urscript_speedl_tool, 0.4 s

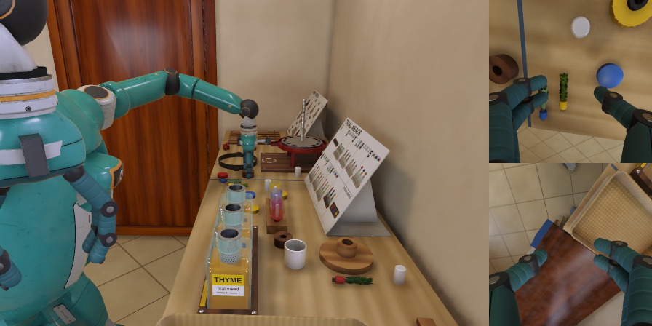R -190 205 292, 1 100 0, 79 -1 61, 58, tips 0 -38 145, 12 37 146, -12 37 147. L 16 464 1217, 1 100 8, 1 8 -100, 57, tips 0 38 145, 12 -37 146, -12 -36 147. Base. Camera 544, 0 34 94, 100 0 0

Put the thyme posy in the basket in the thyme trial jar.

speedl(in_tool([0.000, 0.000, 0.000, 0.00, 0.00, 0.00]), a=5) # right
rq_move(138) # right
set_thumb([0.000, 0.000, 0.000]) # right
set_index([0.000, 0.000, 0.000]) # right
set_middle([0.000, 0.000, 0.000]) # right
speedl(in_tool([0.000, 0.000, 0.000, 0.00, 0.00, 0.00]), a=5) # left
rq_move(137) # left
set_thumb([0.000, 0.000, 0.000]) # left
set_index([0.000, 0.000, 0.000]) # left
set_middle([0.000, 0.000, 0.000]) # left
set_base([-0.021, 0.017, -0.001])
